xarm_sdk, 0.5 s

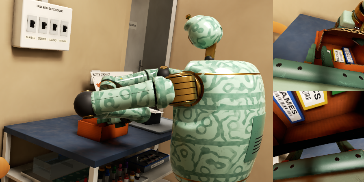R 638 -1 929, 40 1 -92, -1 100 0, 85. L 484 113 975, 92 1 -39, 1 -100 -2, 18. Base. Camera -373 1201 1317, 53 -84 -14, -83 -55 12
right.set_servo_cartesian([638.3, -1.1, 928.8, 179.9, 23.4, -179.3])
right.set_gripper_position(654)
left.set_servo_cartesian([484.0, 113.0, 975.5, -177.4, -67.0, -1.9])
left.set_gripper_position(138)
base.move(0.0, 0.0, 0.0)

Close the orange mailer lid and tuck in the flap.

right.set_servo_cartesian([640.3, -0.3, 920.8, 179.9, 24.9, -178.8])
left.set_servo_cartesian([474.1, 175.9, 1009.9, -178.5, -41.6, -1.1])
left.set_gripper_position(207)
base.move(-0.1, 0.0, 0.0)
